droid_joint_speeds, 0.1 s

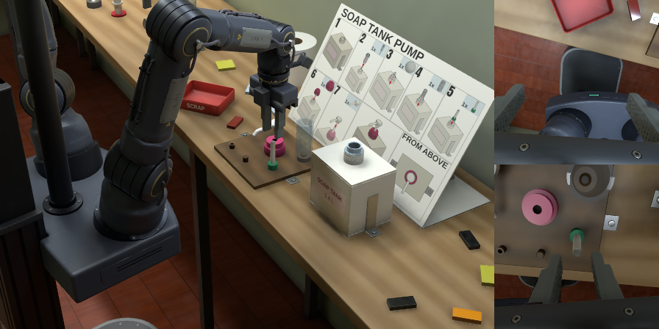R joints -20 11 -15 106 -19 66 12, 398 -227 117, 0 0 -100, 2 -100 0, 31. L joints -38 6 -6 85 -17 100 31, 351 138 298, 0 0 -100, 0 -100 0, 110. Torso joints 522. Base. Camera -569 -1365 1024, 51 65 -56, 78 -62 -1

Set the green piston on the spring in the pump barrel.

[0.02, 0.05, -0.01, 0.07, 0.00, -0.13, 0.01, 0.72, 0.00, 0.00, 0.00, 0.00, 0.00, 0.00, 0.00, 0.00, -0.001, 0.000, 0.000, 0.00]
